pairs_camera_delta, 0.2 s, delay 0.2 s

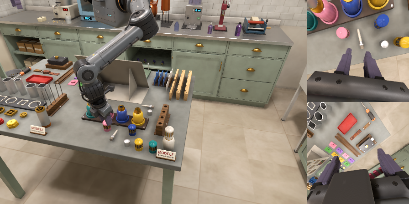R -856 -606 1269, 0 81 59, -69 -42 58, 94. L -217 84 930, 6 64 77, 77 46 -44, 32. Base. Camera 751, 0 -81 -59

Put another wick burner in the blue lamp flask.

R: position x=+0 y=+0 z=+0 | L: position x=+5 y=+70 z=+27 rotation rx=+1.0 ry=-14.7 rz=-19.8 | base forward=+0 left=+0 turn_left=+0.0
